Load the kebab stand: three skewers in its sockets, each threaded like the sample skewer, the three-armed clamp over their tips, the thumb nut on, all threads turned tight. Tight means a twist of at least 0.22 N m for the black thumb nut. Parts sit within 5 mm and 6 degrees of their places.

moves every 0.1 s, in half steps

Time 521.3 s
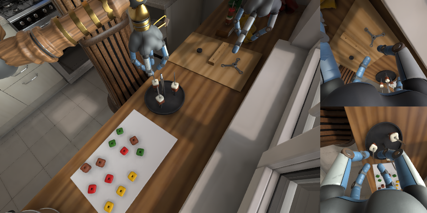C559 R478612367500600500500500400041t500469679i530500679m500530679r470500679e383553326 L587611402500600500579500439036t500528679i646500657m500472679r354500657e576502499

R471480469500490500500e474478481
R458510449500486500500
R446530438502484501500
R439540428500486500500e427480491
R437542427500486500500
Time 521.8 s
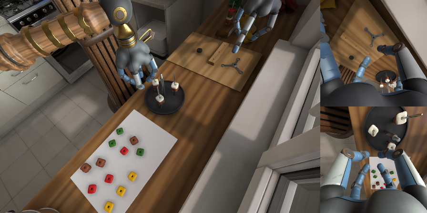C559 R467617353500600500512500401041t500469679i530500679m500530679r470500679e367548322 L586610402500600500579500439036t500528679i646500657m500472679r354500657e576502499

R437542427500484500500
R439542428500484500500e435478497
R438542425499484502500e441474496
R438542425499484502500e446476500
R439542428500484500500e449478502
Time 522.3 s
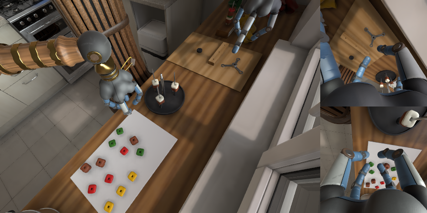C559 R449630330500600500529500404041t500469679i530500679m500530679r470500679e348541322 L587610402500600500579500439036t500528679i646500657m500472679r354500657e576502499

R439542428500486500500e454480501
R442538433500486500500e462482502
R449534441498486499500e470486503
R460532453498490499500e483492503
R471530469500492500500
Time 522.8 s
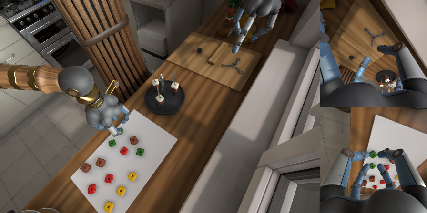C559 R436641314500600500540500408041t500469679i530500679m500530679r470500679e337537323 L586610402500600500579500439036t500528679i646500657m500472679r354500657e576502499

R486524485
R497520498
hold
hold
R499498502
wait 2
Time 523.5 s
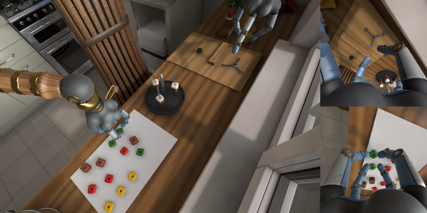C559 R435644312500600500541500409041t500469679i530500679m500530679r470500679e337538323 L586610402500600500579500439036t500528679i646500657m500472679r354500657e576502499

hold
R500498503
hold
R500498503
hold
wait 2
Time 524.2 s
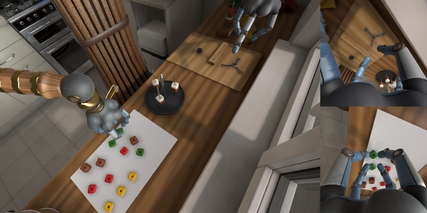C559 R435644312500600500541500409041t500469679i530500679m500530679r470500679e337538323 L586610402500600500579500439036t500528679i646500657m500472679r354500657e576502499

R499512502500506500500
R499524502500512500500
R499530502500514500500
R497532500498514499500
R498530503
